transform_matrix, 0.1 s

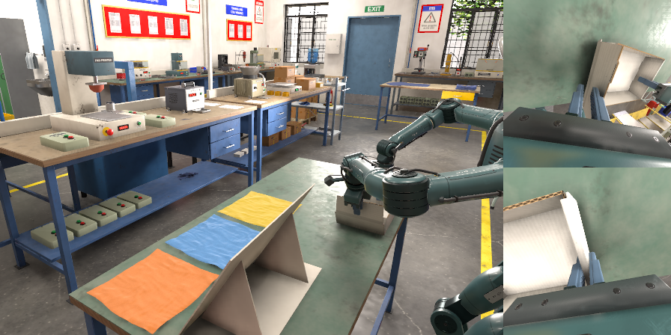R 462 -237 38, 0 0 -100, -1 -100 0, 9. L 468 74 110, -1 -46 -89, -1 -89 46, 15. Base. Camera 214 1141 621, 50 -80 -33, -84 -54 1
right matrix: 1.000 -0.009 0.001 0.462 -0.009 -1.000 0.004 -0.237 0.001 -0.004 -1.000 0.038; gripper: 0.009
left matrix: 1.000 -0.007 -0.008 0.468 -0.009 -0.886 -0.464 0.074 -0.004 0.464 -0.886 0.110; gripper: 0.015
base: 0.000 0.000 0.000

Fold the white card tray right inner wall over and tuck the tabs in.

right matrix: 1.000 -0.010 0.001 0.462 -0.010 -1.000 0.008 -0.237 0.001 -0.008 -1.000 0.036; gripper: 0.007
left matrix: 1.000 -0.006 -0.009 0.469 -0.009 -0.898 -0.440 0.053 -0.006 0.440 -0.898 0.116; gripper: 0.027
